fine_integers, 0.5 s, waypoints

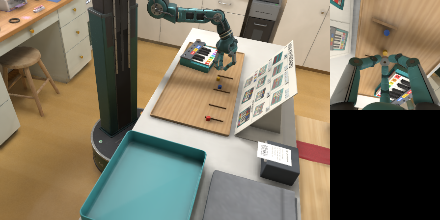R 426 206 873, 0 0 -100, -97 -23 0, 19, tips 0 -18 152, 16 9 151, -15 9 151. Base. Camera 953 -875 1575, -47 59 -65, 74 66 7
42623,20610,87330,-24613,19471,8,1945,0,-1846,15151,1565,904,15125,-1519,877,15109,0,0,0

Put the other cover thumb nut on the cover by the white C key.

42122,20590,87610,-24574,19449,-76,447,0,-455,14458,-213,-184,14117,261,-111,14115,-12186,-5,7
